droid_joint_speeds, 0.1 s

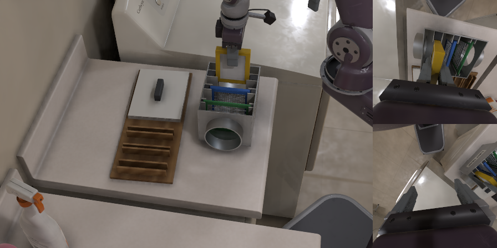R joints -42 5 16 119 0 40 42, 286 15 325, 0 0 -100, 0 100 0, 94. L joints 11 19 33 109 0 20 31, 374 253 194, 0 0 -100, -66 75 0, 21. Torso joints 931. Base. Camera -406 953 1174, 53 -36 -77, -61 -79 -5

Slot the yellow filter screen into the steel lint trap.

[0.00, -0.01, 0.00, 0.01, 0.00, 0.00, 0.00, 0.00, 0.00, 0.48, 0.22, -0.26, -0.02, -0.44, 0.02, 1.00, 0.000, 0.000, 0.000, 0.00]
